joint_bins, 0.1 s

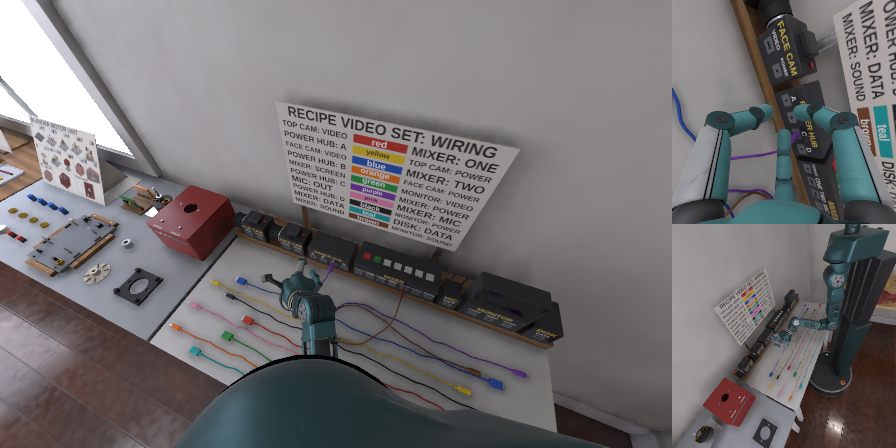R joints 11 -9 122 30 -74 51, 502 -50 116, 82 -29 -50, -5 -89 45, 29, tips 0 -23 152, 19 11 152, -20 11 152. Torso joints 753. Base. Head -18 50. Camera 103 -23 794, 62 -20 -76, -30 -95 0

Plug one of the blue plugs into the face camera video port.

128 131 125 134 121 117 51 128 128 128 128 128 128 128 128 128 128 128 128 128 128 128
